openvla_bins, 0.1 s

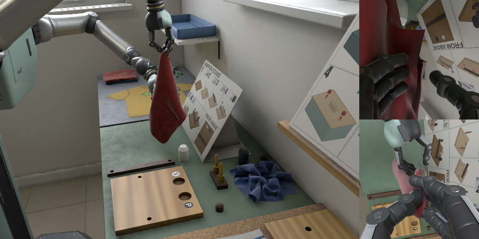R -59 -250 1186, 14 84 52, 97 -23 11, 0, tips 0 -3 144, 23 -4 144, 0 10 150, -23 -4 144. L -30 -78 1284, 53 64 -55, 83 -27 48, 28, tips 0 23 144, 23 -24 146, 0 -22 147, -23 -22 147. Base. Camera 662, -6 -90 -43

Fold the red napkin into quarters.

128 128 128 128 128 128 0 128 128 128 128 128 128 128 128 128 128 128 128 129 129 126 128 128 128 62 128 128 128 128 128 128 128 128 128 128 128 128 128 128 128
